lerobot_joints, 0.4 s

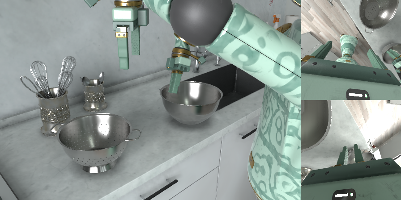R joints 36 71 -26 118 125 -98 41, 399 -301 210, 15 44 -89, -47 82 32, 20. L joints 124 11 -95 68 164 -128 105, 473 44 433, 0 0 -100, 0 -100 0, 110. Torso joints 443. Camera 304 729 633, 16 -90 -41, -99 -17 -1
{"right_j1.pos": 36.4, "right_j2.pos": 70.9, "right_j3.pos": -26.5, "right_j4.pos": 117.7, "right_j5.pos": 124.9, "right_j6.pos": -98.2, "right_j7.pos": 40.6, "right_grip.pos": 18, "left_j1.pos": 124.2, "left_j2.pos": 10.6, "left_j3.pos": -95.2, "left_j4.pos": 68.0, "left_j5.pos": 163.8, "left_j6.pos": -127.6, "left_j7.pos": 104.6, "left_grip.pos": 100, "t1.pos": 443.2}

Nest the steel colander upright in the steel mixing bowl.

{"right_j1.pos": 49.2, "right_j2.pos": 53.7, "right_j3.pos": -37.4, "right_j4.pos": 115.3, "right_j5.pos": 118.3, "right_j6.pos": -109.6, "right_j7.pos": 40.1, "right_grip.pos": 18, "left_j1.pos": 124.3, "left_j2.pos": 10.6, "left_j3.pos": -95.2, "left_j4.pos": 67.9, "left_j5.pos": 164.0, "left_j6.pos": -127.7, "left_j7.pos": 104.6, "left_grip.pos": 100, "t1.pos": 442.8}
